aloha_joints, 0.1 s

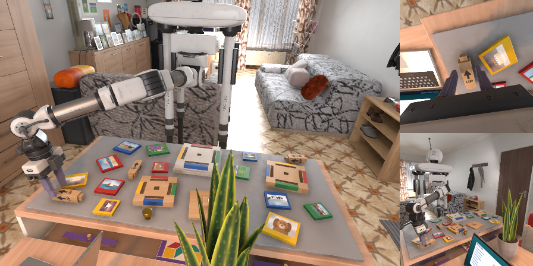R joints 7 100 114 56 73 85 29, 806 -317 51, -1 16 -99, -100 -4 0, 42. Torso joints 678. Base. Camera 1322 211 568, -88 -13 -46, -17 99 3
[0.115, 1.738, 1.988, 0.971, 1.267, 1.476, 0.511, 0.38, 0.678, 0.000, 0.000, 0.000]

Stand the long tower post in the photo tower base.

[0.122, 1.711, 1.998, 0.962, 1.280, 1.453, 0.509, 0.38, 0.678, 0.000, 0.000, 0.000]
